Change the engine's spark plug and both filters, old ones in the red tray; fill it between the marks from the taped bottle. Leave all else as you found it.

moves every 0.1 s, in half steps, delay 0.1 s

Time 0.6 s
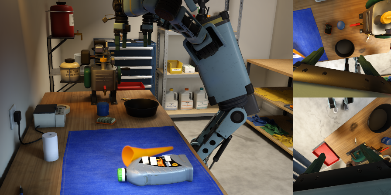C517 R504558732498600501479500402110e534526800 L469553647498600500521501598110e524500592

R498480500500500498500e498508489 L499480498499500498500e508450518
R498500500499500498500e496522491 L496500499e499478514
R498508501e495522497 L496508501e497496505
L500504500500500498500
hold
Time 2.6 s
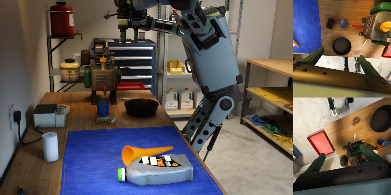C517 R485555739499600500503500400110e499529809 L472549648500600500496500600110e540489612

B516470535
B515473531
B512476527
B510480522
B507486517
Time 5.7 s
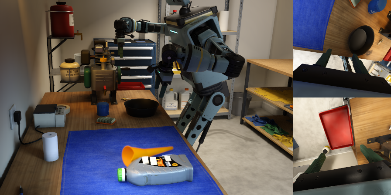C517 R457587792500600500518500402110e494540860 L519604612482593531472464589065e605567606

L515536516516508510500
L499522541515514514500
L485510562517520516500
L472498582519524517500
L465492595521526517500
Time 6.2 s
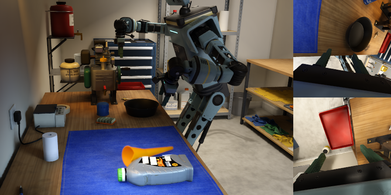C517 R457586792500600500518500402110e494540860 L522613619476585547486449585065e610577612

L462488600520528519500
L462488598518528519500e466512496
L462486598520528519500
L462486600520528519500
L462488600520526519500
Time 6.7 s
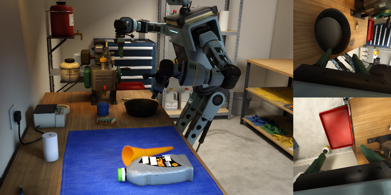C517 R457586792499600500518500402110e494539860 L513610646478570568517434573065e601581612

L462488598520526519500
L463488596518526519500
L463490594516526518500
L465496588512520517500
L465502578506514518500
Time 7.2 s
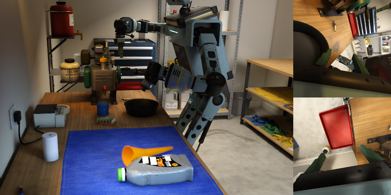C517 R457586792500600500518500402110e494539860 L502607672487554583546429553065e585593618

L467508568500508518500
L467514560494500517500
L468522550486492515500
L470530540480486516500
L469534534475482517500
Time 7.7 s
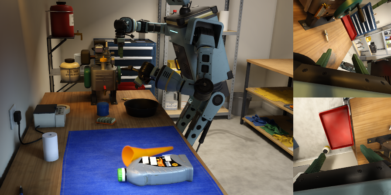C517 R457587792500600500518500402110e494539860 L493610690483554582559439553065e575601626

L471536528474478516500
L469536528474476516500
L469536526474478516500
L469534526474478516500
L469534526472476516500
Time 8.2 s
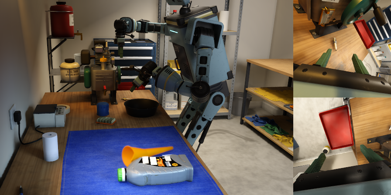C517 R457587792500600500518500402110e494539860 L485620699459567562554463576065e573606632

L471534526472476516500
L472534524472476516500
L470532524472476516500
L472530522474478514500
L483518512483486510500
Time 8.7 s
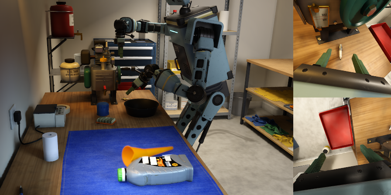C517 R457587792500600500518500402110e494539860 L476629706438571532539492592065e571615648

hold
hold
L500500498
L498504501
L489518504
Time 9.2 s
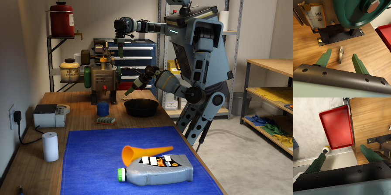C517 R457586792500600500518500402110e494539860 L474631708433571523533500594065e571617653

L480532506500498500500
L476538505
L478536505502498500500
L485528505
L489520504
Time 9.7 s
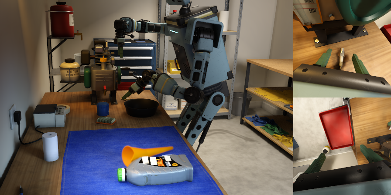C517 R457587792500600500518500402110e494539860 L469639709433570523532500595065e570618656

L494510501
hold
hold
L500500500498500500495
hold
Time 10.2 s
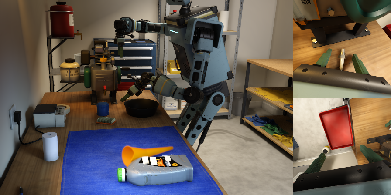C517 R457587792500600500518500402110e494539860 L468642709433570523532500595065e569618657

L500500502500500500495
hold
L502500500500500500495
hold
L500500500500500500495
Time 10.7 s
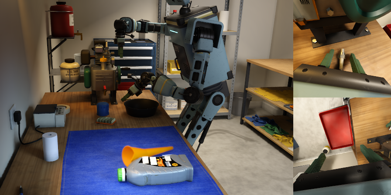C517 R457587792500600500518500402110e494539860 L468642709433571522532500595050e569619657

hold
L500500500500500500495
hold
L500500500500500500495
hold
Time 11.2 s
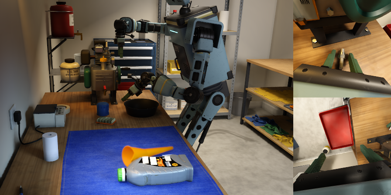C517 R457587792500600500518500402110e494539860 L468642709433571522532500595036e569619657

L500500500500500500495
hold
L500500500500500500495
hold
L500500500500500500495
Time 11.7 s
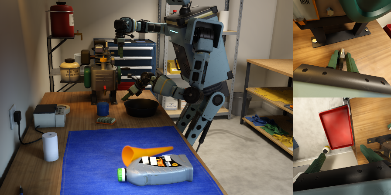C517 R457587792500600500518500402110e494539860 L468642709433571522532500595025e569619657

hold
L500500500500500500495
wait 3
L500486500
L500470500
L503456497
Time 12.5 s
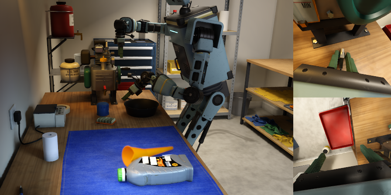C517 R457587792500600500518500402110e494539860 L468640709433571522532500595022e569618657

L509452490
L525474473
L538506460
L530532470
L511544490
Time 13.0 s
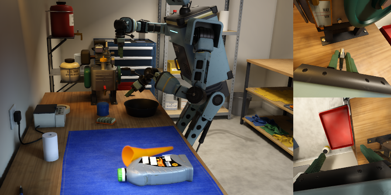C517 R457587792500600500518500402110e494539860 L474635703433571522532500595022e572617652

L500540500
L500524502
hold
L500502500
hold
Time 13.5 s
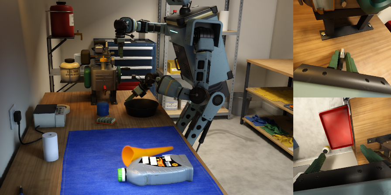C517 R457586792500600500518500402110e494539860 L475642703433571522532500595022e576617651

hold
L500500500
L500504500
L500508500
L500500500
hold
L500500500
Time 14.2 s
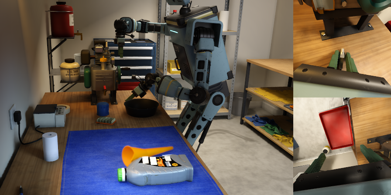C517 R457586792500600500518500402110e494539860 L474642703433570522532500595022e576617651

hold
hold
hold
L500500500500500500526
hold
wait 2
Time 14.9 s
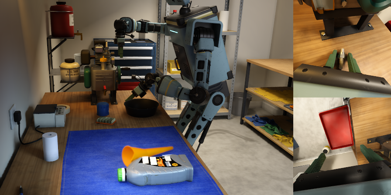C517 R457587792500600500518500402110e494539860 L474642703433571522532500595041e576617651

hold
R505490495500510500500 L500492500
R511474488500524500500 L500480500
R518456477500540500500 L500464500
R523442471500556500500 L500452500
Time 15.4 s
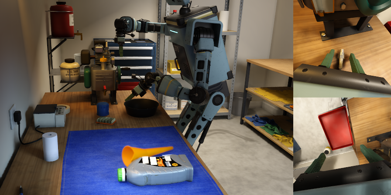C517 R458584791499600500510500400110e493538859 L474640703433571522532500595048e576617651

R524438467500564500500 L500448500500500498500
R520442466500566500500 L500448500501500496500
R517446465500566498500e482468471 L498470500494500482500
R515448464500566498460e485460470 L498498500486500462500
R513452464502566500460 L498512500483500451500
